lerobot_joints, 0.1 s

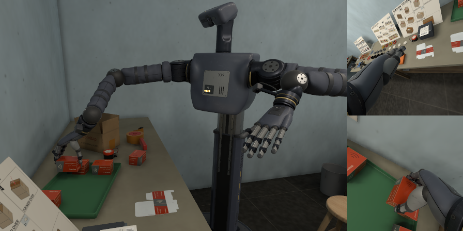R joints 81 54 -106 85 47 -70 102, 601 -427 896, 0 -1 -100, 58 -82 1, 80, tips 16 2 125, 21 97 126, 4 96 126, -13 96 122, -28 96 106. L joints 45 86 -44 134 64 -61 41, 441 302 1062, 5 -1 -100, -98 21 -5, 29, tips 56 -104 74, 27 -144 97, 5 -153 102, -17 -145 97, -40 -124 84. Torso joints 751. Base. Camera 1092 430 1320, -80 -54 -25, -56 83 1
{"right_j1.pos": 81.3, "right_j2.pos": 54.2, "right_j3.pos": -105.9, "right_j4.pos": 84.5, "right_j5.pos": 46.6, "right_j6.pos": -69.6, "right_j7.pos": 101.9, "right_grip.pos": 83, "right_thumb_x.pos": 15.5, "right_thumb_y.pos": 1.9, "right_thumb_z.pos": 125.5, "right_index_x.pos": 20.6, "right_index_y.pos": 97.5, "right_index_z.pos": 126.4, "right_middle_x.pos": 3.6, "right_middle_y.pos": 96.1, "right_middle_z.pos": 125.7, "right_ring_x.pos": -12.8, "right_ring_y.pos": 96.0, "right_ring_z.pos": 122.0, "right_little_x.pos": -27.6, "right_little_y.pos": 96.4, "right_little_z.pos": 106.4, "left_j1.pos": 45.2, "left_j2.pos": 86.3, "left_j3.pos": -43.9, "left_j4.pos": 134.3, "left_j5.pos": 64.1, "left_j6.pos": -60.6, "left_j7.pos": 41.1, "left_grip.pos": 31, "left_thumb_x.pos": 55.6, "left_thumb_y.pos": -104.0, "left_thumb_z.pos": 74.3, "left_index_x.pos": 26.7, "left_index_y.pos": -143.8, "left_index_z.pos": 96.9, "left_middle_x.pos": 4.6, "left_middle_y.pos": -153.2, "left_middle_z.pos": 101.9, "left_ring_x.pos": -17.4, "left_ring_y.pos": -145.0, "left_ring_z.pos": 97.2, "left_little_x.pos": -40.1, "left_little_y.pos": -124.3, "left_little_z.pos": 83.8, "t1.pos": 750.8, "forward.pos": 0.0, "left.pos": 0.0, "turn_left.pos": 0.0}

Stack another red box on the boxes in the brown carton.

{"right_j1.pos": 85.4, "right_j2.pos": 62.6, "right_j3.pos": -105.1, "right_j4.pos": 93.4, "right_j5.pos": 47.8, "right_j6.pos": -74.6, "right_j7.pos": 101.3, "right_grip.pos": 68, "right_thumb_x.pos": 15.3, "right_thumb_y.pos": 19.3, "right_thumb_z.pos": 126.1, "right_index_x.pos": 20.5, "right_index_y.pos": 89.9, "right_index_z.pos": 127.8, "right_middle_x.pos": 3.6, "right_middle_y.pos": 92.9, "right_middle_z.pos": 125.8, "right_ring_x.pos": -11.9, "right_ring_y.pos": 93.9, "right_ring_z.pos": 121.6, "right_little_x.pos": -27.5, "right_little_y.pos": 96.6, "right_little_z.pos": 106.7, "left_j1.pos": 45.3, "left_j2.pos": 86.3, "left_j3.pos": -43.9, "left_j4.pos": 134.5, "left_j5.pos": 64.1, "left_j6.pos": -60.8, "left_j7.pos": 41.2, "left_grip.pos": 31, "left_thumb_x.pos": 55.3, "left_thumb_y.pos": -104.1, "left_thumb_z.pos": 74.5, "left_index_x.pos": 26.7, "left_index_y.pos": -143.7, "left_index_z.pos": 96.9, "left_middle_x.pos": 4.6, "left_middle_y.pos": -153.5, "left_middle_z.pos": 101.4, "left_ring_x.pos": -17.4, "left_ring_y.pos": -145.1, "left_ring_z.pos": 97.2, "left_little_x.pos": -40.0, "left_little_y.pos": -123.9, "left_little_z.pos": 84.4, "t1.pos": 750.6, "forward.pos": 0.0, "left.pos": 0.0, "turn_left.pos": 0.0}
